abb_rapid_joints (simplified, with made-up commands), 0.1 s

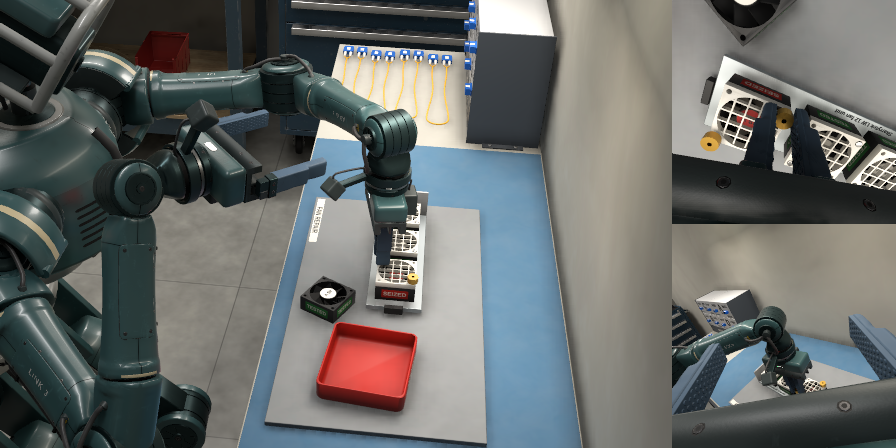R joints 64 41 -8 132 -108 75 30, 417 -141 357, 72 69 -7, 68 -73 -8, 110. L joints 94 13 -81 68 -90 101 -112, 535 43 68, 0 0 -100, -20 98 0, 15. Torso joints 300. Base. Camera 563 -1094 917, -7 81 -58, 99 10 2
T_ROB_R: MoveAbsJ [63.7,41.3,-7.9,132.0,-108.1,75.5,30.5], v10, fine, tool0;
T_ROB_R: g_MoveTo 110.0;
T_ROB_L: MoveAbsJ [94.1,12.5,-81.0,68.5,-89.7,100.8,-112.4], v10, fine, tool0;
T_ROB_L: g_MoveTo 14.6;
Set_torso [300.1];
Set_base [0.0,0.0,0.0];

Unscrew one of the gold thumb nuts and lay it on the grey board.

T_ROB_L: MoveAbsJ [94.2,12.6,-81.0,68.5,-89.6,100.7,-84.4], v10, fine, tool0;
T_ROB_L: g_MoveTo 0.2;
Set_base [-0.2,-0.1,0.0];
